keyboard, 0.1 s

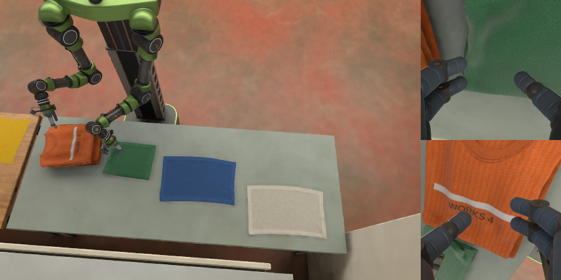R -899 1557 794, -3 97 -25, -42 22 88, 41, tips 0 -29 145, 12 28 146, -12 28 146. L -584 1707 668, -11 97 -22, 99 9 -9, 49, tips 0 34 146, 12 -33 146, -12 -33 147. Base. Camera 2599, 1 91 40, 100 -2 0

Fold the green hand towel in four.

R> d14 f3 w1 q1 z2 L> d9 r2 w1 k3 q2 z2
